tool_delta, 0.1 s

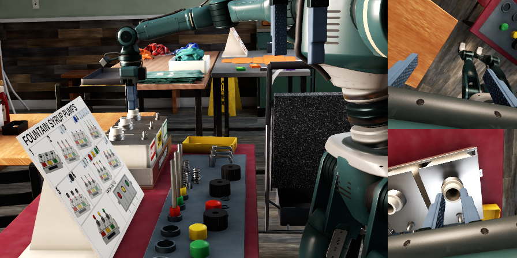R -196 338 1792, 0 100 0, 8 0 100, 26. L 141 89 843, 0 100 0, -26 0 96, 110. Base. Camera 499, -1 23 97, 100 3 0

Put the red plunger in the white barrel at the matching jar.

R497490485500500500500 L500500500 B500500500
